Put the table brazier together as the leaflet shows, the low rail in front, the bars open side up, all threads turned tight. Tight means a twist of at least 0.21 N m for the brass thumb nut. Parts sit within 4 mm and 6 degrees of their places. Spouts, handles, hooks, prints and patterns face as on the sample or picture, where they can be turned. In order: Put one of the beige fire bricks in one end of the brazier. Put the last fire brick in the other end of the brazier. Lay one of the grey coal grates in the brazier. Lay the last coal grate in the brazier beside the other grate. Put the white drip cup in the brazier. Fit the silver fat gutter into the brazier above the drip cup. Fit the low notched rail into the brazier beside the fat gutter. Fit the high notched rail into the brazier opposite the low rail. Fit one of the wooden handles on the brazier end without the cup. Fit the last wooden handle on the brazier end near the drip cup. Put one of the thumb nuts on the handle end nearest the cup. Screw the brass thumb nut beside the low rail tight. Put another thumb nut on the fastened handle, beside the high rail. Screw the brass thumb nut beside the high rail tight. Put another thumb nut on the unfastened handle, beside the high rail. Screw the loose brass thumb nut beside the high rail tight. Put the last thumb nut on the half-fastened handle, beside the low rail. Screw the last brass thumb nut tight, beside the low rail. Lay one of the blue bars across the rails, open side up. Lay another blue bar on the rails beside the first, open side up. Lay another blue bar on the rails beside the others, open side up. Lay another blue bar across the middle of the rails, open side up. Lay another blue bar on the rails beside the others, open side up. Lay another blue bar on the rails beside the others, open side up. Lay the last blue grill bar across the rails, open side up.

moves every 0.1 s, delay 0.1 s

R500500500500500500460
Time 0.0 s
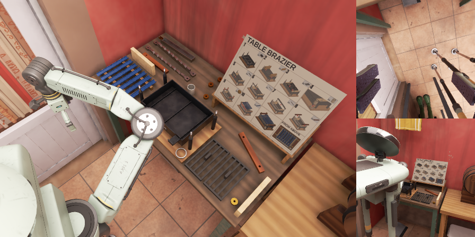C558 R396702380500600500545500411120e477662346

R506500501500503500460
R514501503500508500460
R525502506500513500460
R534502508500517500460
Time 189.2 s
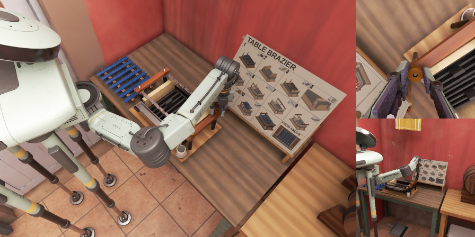C558 R540715395500600500400500503026e479663328

R501500500500470500500e504508499
R500500500500446500500
R500500500500441500500e506516498
R500500500500440500500
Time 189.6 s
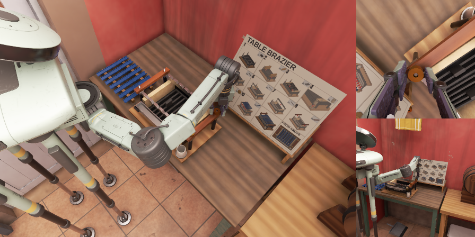C558 R540715394500600500401500484034e480665328

R500500500500441500500e506515499
R500500500500441500500
R500500500499440500500e505513500
R500501500499440500500
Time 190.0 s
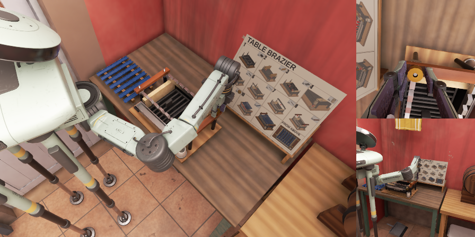C558 R540715394500600501446500416034e483672327

R500500500500441500500e500499501
R500500500500441500500e498497499
R501499499500440500500e500500500
R501500501500441500500e500498501
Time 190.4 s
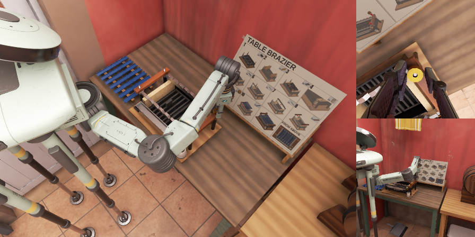C558 R540715394500600500527500404034e483674327

R501501500500440500500e499497500
R499500500500440500500
R499500500500441500500e501502500
R500501501500440500500e499496501
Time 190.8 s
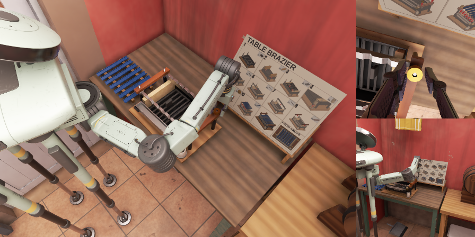C558 R540715394500600500584500446034e484675327

R500500500500440500500
R500500500500440500500e500500500
R500500500500441500500e499496500
R500499500500440500500e500499500
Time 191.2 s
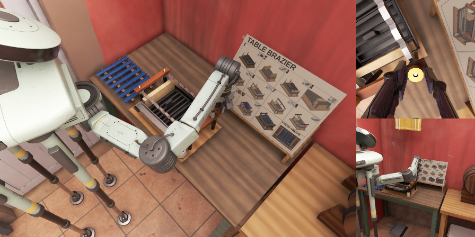C558 R540715395500600500593500536034e484675327

R499500501500440500500e500500500
R500501500500441500500e499497500
R500500500500444500500
R500499500501465500500e501503500
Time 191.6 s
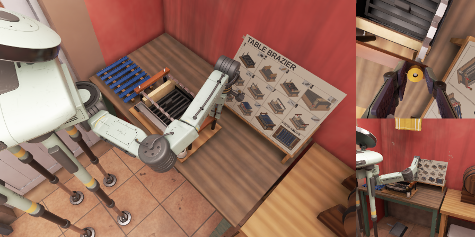C558 R540715395500600500535500594034e484674327

R500500500500485500500
hold
R500500500500500500500
R500501500500504500488
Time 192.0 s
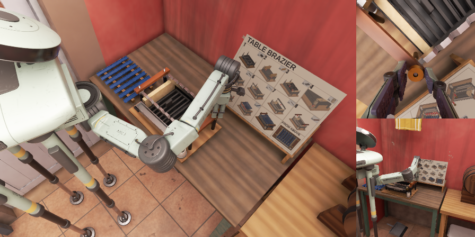C558 R540715395500600500504500600034e484674327

R500500500500523500500
R500500501500545500500e496489500
R500500501500556500500
R500500500500558500500e495485501
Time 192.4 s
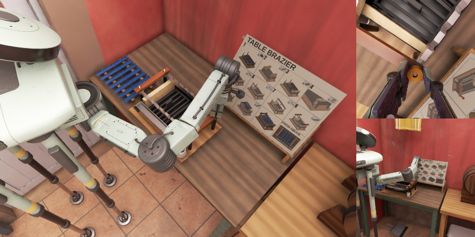C558 R540715395500600500534500594026e483673327

R500500500500560500500
R500500500500560500495e494483502
R500500500500560500500
R500500500500560500500e498494501
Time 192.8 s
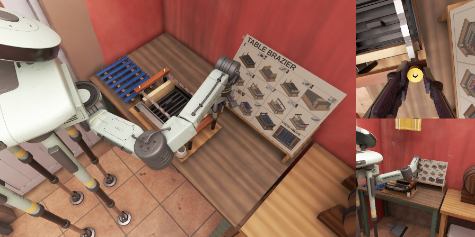C558 R540715395500600500592500539025e481667328

R500500499500560500500
R500500500500559500500e500501500
R500500500500559500500e500501500
R500500500500559500500
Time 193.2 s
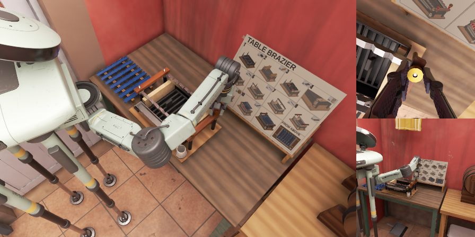C558 R540715395500600500590500456025e480665328

R500500500500559500500e500500500
R500500500500560500500
R499500500500559500500e501502500
R499500500500559500500
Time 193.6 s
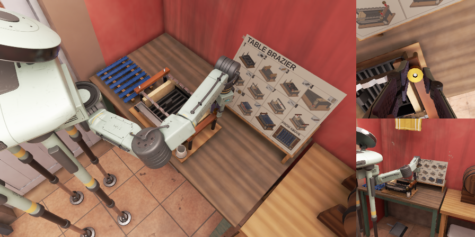C558 R540715394500600500528500404025e480665328

R499500500500559500500e500499500
R500500500500560500500e501503499
R500500500500560500500
R500500500500560500500e501503500
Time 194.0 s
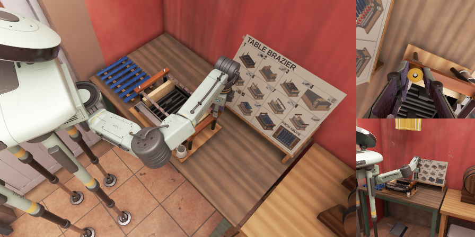C558 R540715394500600500457500409025e480665328

R500500501500560500500
R500500501500559500500
R500500501500559500500e498494501
R500500500500552500510e501501500
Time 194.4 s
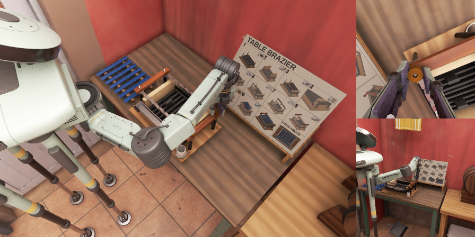C558 R540716395500600500402500481025e480664328

R500500500500514500508
R500500500500470500500
R500500500500446500500e506515498
R500500500500441500500
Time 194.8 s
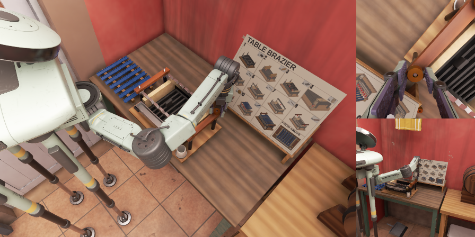C558 R540715395500600500400500504033e481667328

R500500500500440500500e505514499
R500501500500440500500
R501500500500440500500e505514500
R501500499500440500500e504509501
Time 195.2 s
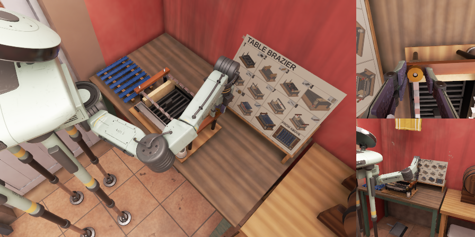C558 R540715395500600500423500437033e483673327

R500500500500440500500e499497500
R500500500499441500500e500497501
R500499500499441500500e501500501
R500500500500440500500e499498500
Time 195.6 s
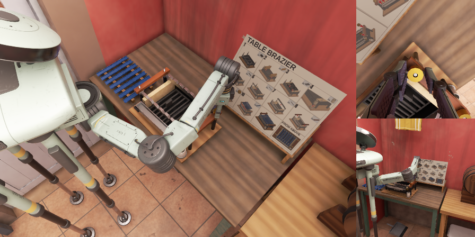C558 R540715394500600500505500400033e483674327

R500500500500441500500e499499500
R500500500500440500500e501503500
R501500501500440500500e499497500
R501501500500441500500e500497501
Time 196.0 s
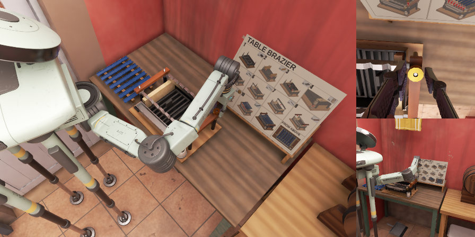C558 R540715395500600500578500438033e484675327

R500500500500440500500
R499500501500440500500e500501500
R500500500500441500500e499497500
R500499500500440500500e500500500
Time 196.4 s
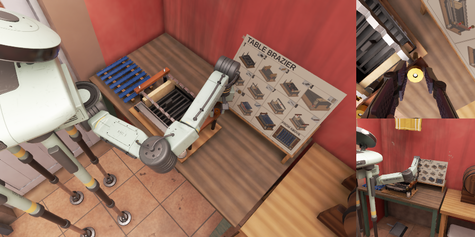C558 R540716395500600500599500515033e484675327

R500500500500440500500e500499500
R500501500500441500500e499498500
R499500500500440500500e501502500
R499500500500444500500e499497500
